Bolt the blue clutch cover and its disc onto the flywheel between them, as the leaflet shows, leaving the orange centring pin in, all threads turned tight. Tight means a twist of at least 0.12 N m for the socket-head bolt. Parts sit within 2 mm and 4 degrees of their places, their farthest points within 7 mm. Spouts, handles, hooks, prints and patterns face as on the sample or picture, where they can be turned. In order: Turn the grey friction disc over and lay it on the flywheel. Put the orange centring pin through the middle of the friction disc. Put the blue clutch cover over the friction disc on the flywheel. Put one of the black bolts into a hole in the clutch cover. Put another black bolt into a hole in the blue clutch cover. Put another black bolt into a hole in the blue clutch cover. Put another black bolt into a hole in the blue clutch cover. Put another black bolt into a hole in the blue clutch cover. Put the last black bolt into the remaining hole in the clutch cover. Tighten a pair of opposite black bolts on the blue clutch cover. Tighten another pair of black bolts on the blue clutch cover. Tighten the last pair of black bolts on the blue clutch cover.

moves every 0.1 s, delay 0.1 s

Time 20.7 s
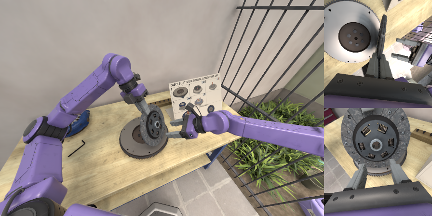C543 R509606327422557526532500595059e618554264 L482588336542590486585456472007e400579306

R488501503498496489500 L469518509493500480500e462503464
R479502506498494483500 L471520509493500479500e466501464
R471503509498493479500 L471522509493500479500e472501467
R467505510498492477500 L473525508493500479500
R466507510497492477500 L475527508493500478500
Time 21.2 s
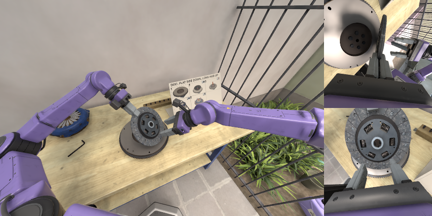C543 R502606330433572519524497597059e608546271 L470596340568570477566428478007e384582291

R467508511497492477500 L478528506493500478500
R467509511498492477500 L480529505493500479500
R467510511498492477500 L482531504493500479500
R467511510498492477500 L484533504493500478500
R469511510498492477500 L487534503493501478500
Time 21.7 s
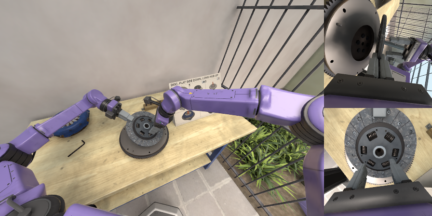C543 R488610334460591509511495599059e580538282 L462609343587540472538408488007e379586282

R471511509498493478500 L490534502493501479500
R477510507498493480500 L494529501494501482500
R482509505499494483500 L497523500495500487500
R489505502499496488500 L499514499497500492500
R495502500
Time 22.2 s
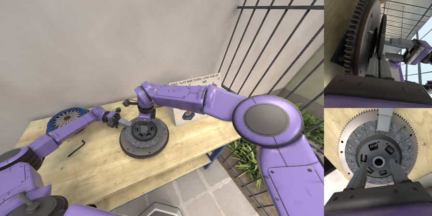C543 R477615338488599503499497600059e551541286 L458622344594511469511401497007e382594283

hold
hold
hold
hold
hold
hold
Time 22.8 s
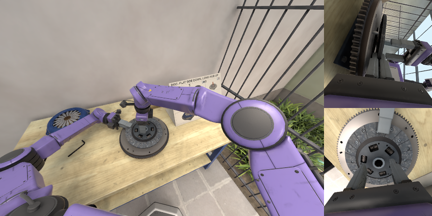C543 R476615338491600502498498600059e545543285 L458623344595509469509400497007e383596284

L501498499501501502500
R501499499
hold
hold
hold
R501507500501500500488
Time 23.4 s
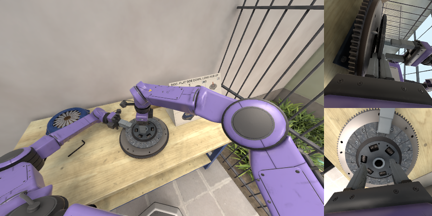C543 R477615338491600502498498600059e546543285 L458623344595510469509400497007e383596284

R502515501
R502518501
R502515501
R501509500
R501505499
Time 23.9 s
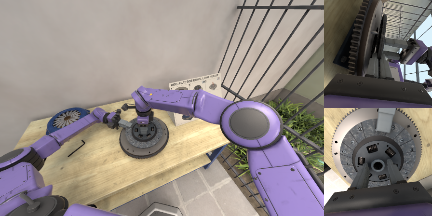C543 R477621339491600503498497600047e546545286 L458623344595510469509400497007e383595284

hold
R500501499
hold
R500500500500500500478
hold
hold
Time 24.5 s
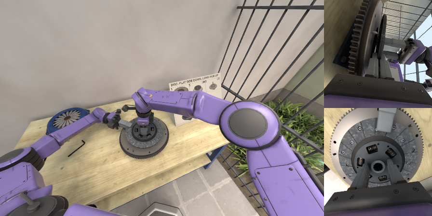C543 R477622339491600503498497600041e546545287 L458623344595510469509400497007e383596284

hold
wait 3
Re507509506
Re513518511
Re517526514
R501499499e516530515
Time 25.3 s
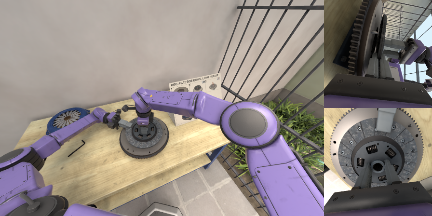C543 R477622339492600503498497600035e548548288 L458623344594510469509400497007e383596284

Re516531513
R500499499e512533512
R500499499500499501500e510534510
Re507528507 L500500499500500500510
R500496499 L500500499500500500507
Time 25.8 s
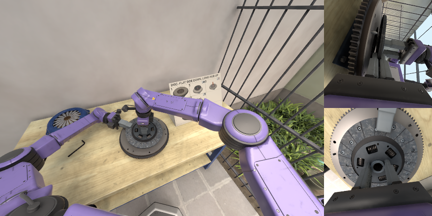C543 R477622338492600503498497600035e553561293 L458623344594510469510400497007e383596284

R500495500 L497500500
L490499502
R500495499 L482498505
R500495499500500500500 L476497507
R499497499499500498500 L476494507
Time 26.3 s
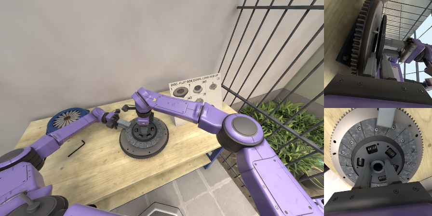C543 R477622339491600503498497600035e554565294 L455623345594510469509400497014e382595284

R497501498498500495500e485503498 L480491506
R497505498498500493500 L485486504
R498507497498500494500 L489481503
R500505498499500496500 L492481502
hold
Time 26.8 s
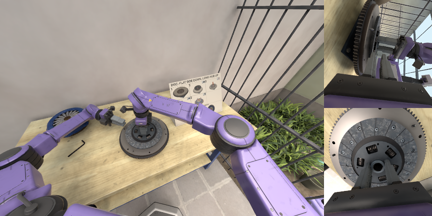C543 R476624338498600500498500600035e549566293 L447619348594510469510400497014e382593284

hold
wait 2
L500499499
hold
R500500500500500499514 L500498502502500501500
L499497507505499503500
